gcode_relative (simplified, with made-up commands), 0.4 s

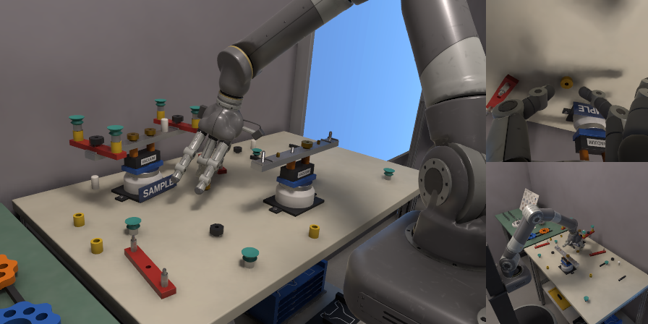R 635 4 56, 22 10 -97, -41 91 0, 42, tips 0 -34 175, 30 122 159, 0 31 178, -30 125 157. Base. Camera -74 634 428, 64 -68 -34, -71 -70 6

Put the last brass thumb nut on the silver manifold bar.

G91 G1 X6.8 Y2.5 Z-29.0 A0.0 B0.0 C0.0 S41.9
